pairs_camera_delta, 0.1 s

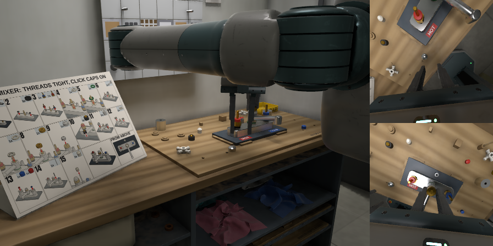R 251 -62 1145, 0 95 30, 64 -23 74, 31. L 174 20 962, 1 96 29, 98 5 -17, 41. Base. Camera 398, 0 -96 -29

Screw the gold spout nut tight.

R: position x=+0 y=+0 z=+0 rotation rx=+0.0 ry=+22.5 rz=+6.9 grip=-31 | L: position x=+0 y=+0 z=+0 | base forward=+0 left=+0 turn_left=+0.0
